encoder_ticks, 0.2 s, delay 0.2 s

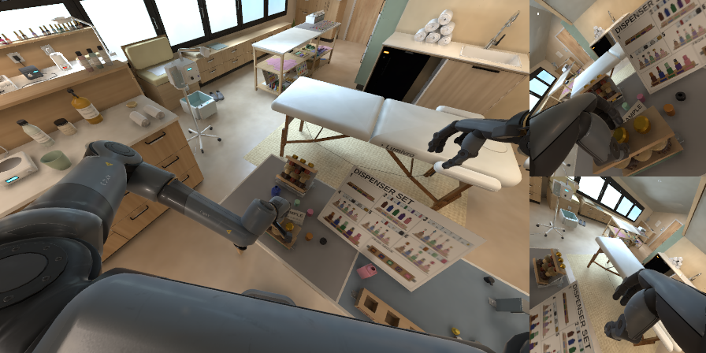R joints 56 117 -60 127 89 -42 32, 521 -387 1318, 1 0 -100, 100 9 1, 40, tips 16 19 124, 26 75 124, 6 75 125, -13 40 67. L joints 60 48 -107 123 5 -62 99, 406 5 1028, 0 -1 -100, -93 38 0, 34, tips 17 -22 123, 26 -73 125, 6 -74 124, -13 -40 66. Torso joints 903. Base. Camera 123 14 1650, 60 10 -79, 17 -99 0
2690,3375,1367,3498,3056,1565,2410,40,16,19,124,26,75,124,6,75,125,-13,40,67,2734,2596,830,3451,2103,1348,3180,34,17,-22,123,26,-73,125,6,-74,124,-13,-40,66,903,0,0,2048

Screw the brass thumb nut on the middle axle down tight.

2689,3374,1367,3501,3052,1565,2415,40,16,19,124,27,76,124,6,75,124,-13,40,67,2664,2502,895,3428,2149,1088,3364,34,17,-21,124,26,-72,125,6,-72,124,-13,-40,67,903,0,0,2048
